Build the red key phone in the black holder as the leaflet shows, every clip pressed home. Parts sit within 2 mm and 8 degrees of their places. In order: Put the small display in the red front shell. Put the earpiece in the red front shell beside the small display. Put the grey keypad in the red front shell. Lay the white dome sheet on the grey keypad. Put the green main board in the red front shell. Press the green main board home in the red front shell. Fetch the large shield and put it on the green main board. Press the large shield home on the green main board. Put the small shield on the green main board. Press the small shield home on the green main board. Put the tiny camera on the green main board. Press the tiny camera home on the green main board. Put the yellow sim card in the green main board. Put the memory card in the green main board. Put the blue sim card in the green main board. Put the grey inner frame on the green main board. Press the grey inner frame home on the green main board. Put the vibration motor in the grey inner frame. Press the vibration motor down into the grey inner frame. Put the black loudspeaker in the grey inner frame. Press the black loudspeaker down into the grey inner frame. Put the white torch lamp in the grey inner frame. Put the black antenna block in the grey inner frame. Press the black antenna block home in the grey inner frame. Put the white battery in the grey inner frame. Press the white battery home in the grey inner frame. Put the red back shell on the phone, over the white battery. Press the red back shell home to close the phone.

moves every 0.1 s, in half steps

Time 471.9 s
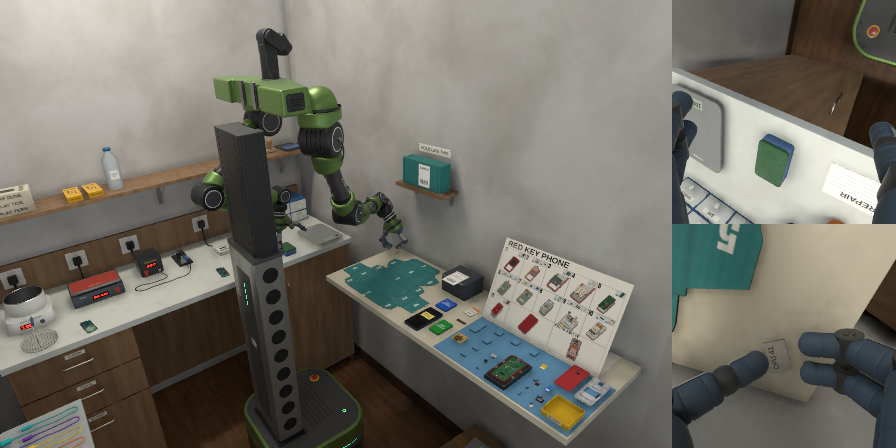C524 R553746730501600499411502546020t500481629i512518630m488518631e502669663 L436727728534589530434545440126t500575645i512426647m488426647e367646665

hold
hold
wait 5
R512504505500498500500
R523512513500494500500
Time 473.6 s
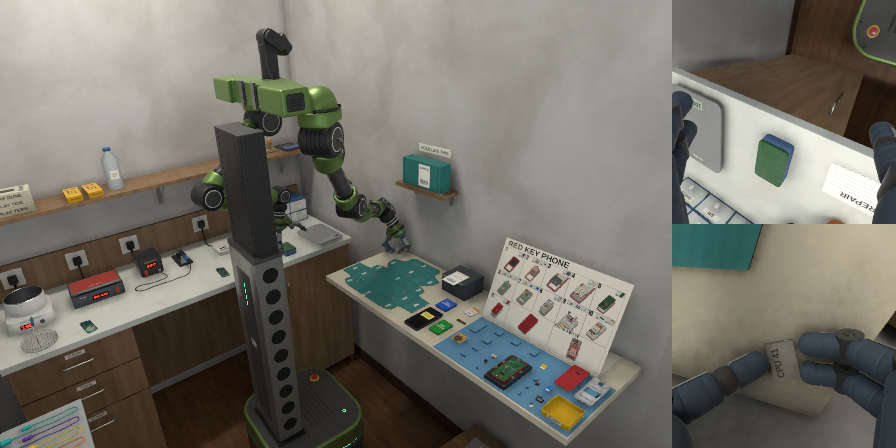C524 R556754732501600499410501543020t500481629i512518630m488518631e505665669 L436727728534589530434545440126t500575645i512426647m488426647e367646665

hold
hold
Rt500504500i500495500m500495499
hold
Rt500504500m500495499
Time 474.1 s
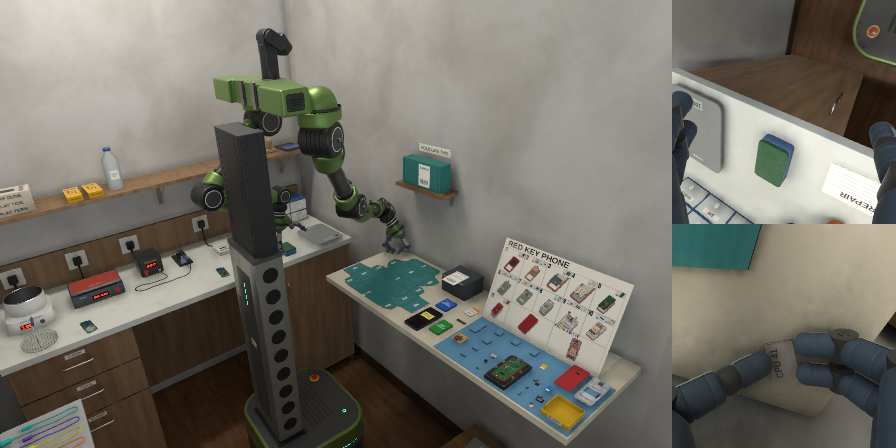C524 R556754733501600499410502543013t500484629i512514630m488514630e505665669 L436727728534589530434545440126t500575645i512426647m488426647e367646665

Rt500504501i500495500m500495500
Rt500504500i500495500m500495500
Rt500502501i500498500m500501500
R500502498t500501499i500499499m500499499
Rt500503498i500498498m500498498
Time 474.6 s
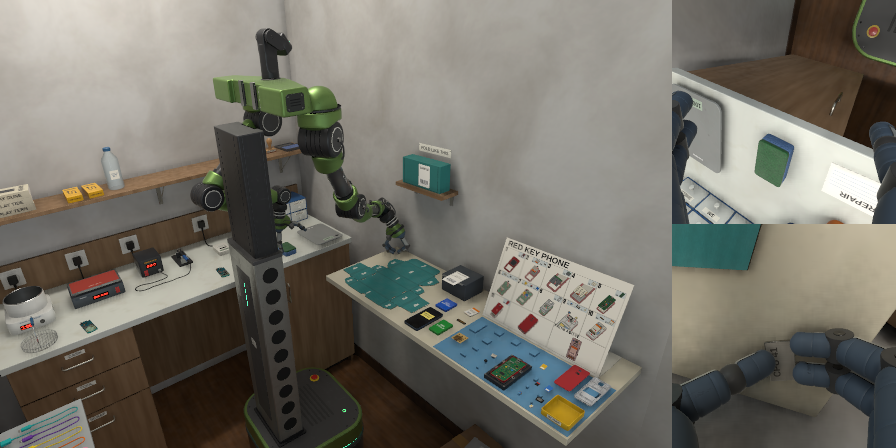C524 R556754733501600499410502543010t500486629i512513631m488513631e505665669 L436727728534589530434545440126t500575645i512426647m488426647e367646665

hold
Rt500504498i500496498m500497499
R500498498
R500494498
R500488498
R500484498
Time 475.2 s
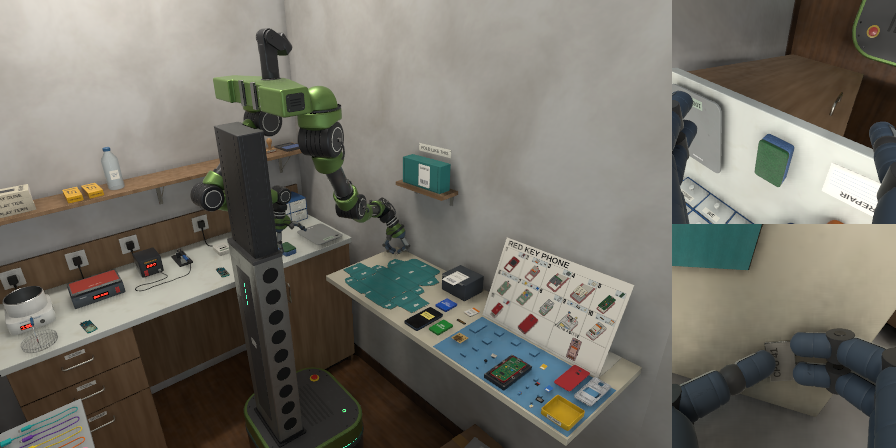C524 R556754733501600499410501543010t500485629i512513631m488513631e505665669 L436727728534589530434545440126t500575645i512426647m488426647e367646665

R498484498
R498488498
hold
hold
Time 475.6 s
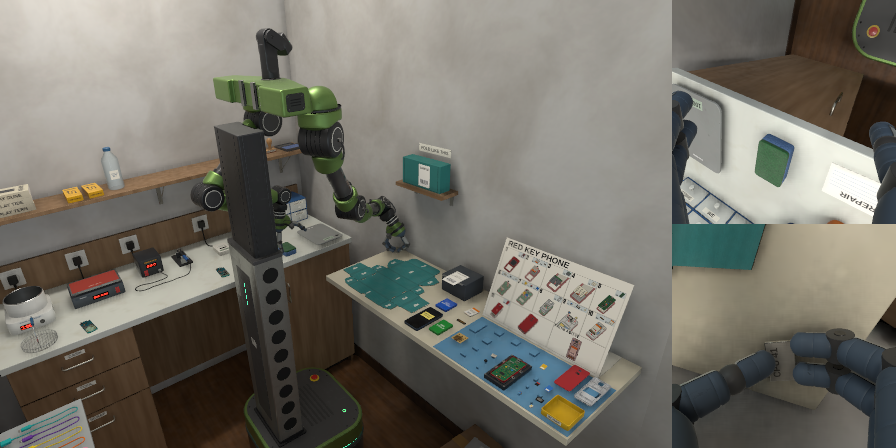C524 R556752732501600499410501543010t500485629i512513631m488513631e505666668 L436727728534589530434545440126t500575645i512426647m488426647e367646665

hold
hold
R489492485500508500500
R476488471500520498500
R467484452500542500500
